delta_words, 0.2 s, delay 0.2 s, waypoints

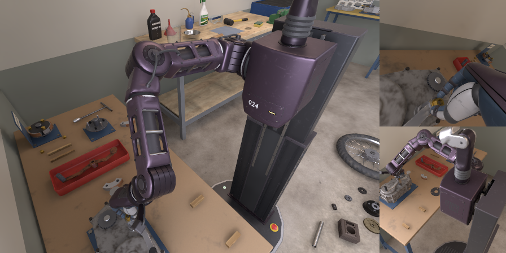R -170 525 238, -1 100 -5, -96 0 28, 6, tips 12 26 105, 13 52 106, 5 37 61, -9 33 55, -18 33 49. Base. Camera 1490, -1 66 75, 100 1 0

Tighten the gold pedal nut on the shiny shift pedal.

R right 1 up 1 away 1 ccw 15 close 6t502509497i502489497m500500498r500500499l501500498 B500500500
